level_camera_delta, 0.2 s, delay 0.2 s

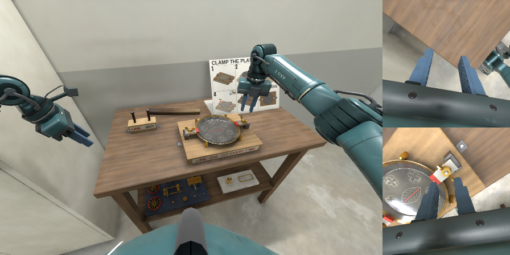R 237 334 510, 0 100 -1, 97 0 -25, 25. L -347 335 331, 26 94 22, 64 0 -77, 40. Base. Head 0 41. Camera 482, 0 66 76, 100 0 0

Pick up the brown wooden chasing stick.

R500500500 B513479536
